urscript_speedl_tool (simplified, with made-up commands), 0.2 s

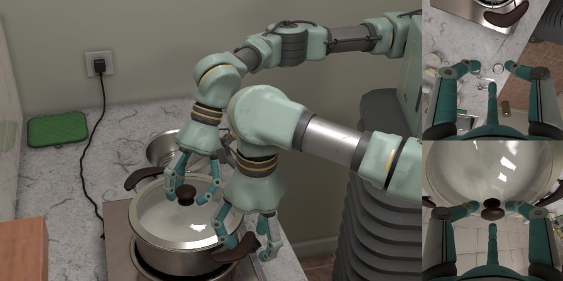R -57 698 850, -28 88 -39, 33 -29 -90, 53, tips 0 -35 145, 30 17 146, -29 17 147. L 64 626 642, 0 100 0, 50 0 87, 49, tips 0 33 147, 28 -16 146, -28 -16 146. Camera 937, 0 56 83, 100 0 0

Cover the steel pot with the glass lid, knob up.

right: speedl(in_tool([0.001, 0.000, -0.002, 0.00, 0.00, 0.00]), a=5)
right: rq_move(147)
right: set_thumb([0.000, -0.007, 0.000])
right: set_index([0.000, 0.000, 0.000])
right: set_middle([0.000, 0.000, 0.000])
left: speedl(in_tool([-0.001, 0.002, -0.001, 0.00, 0.00, 0.00]), a=5)
left: rq_move(167)
left: set_thumb([0.000, 0.000, 0.000])
left: set_index([0.000, 0.000, 0.000])
left: set_middle([0.000, 0.000, 0.000])
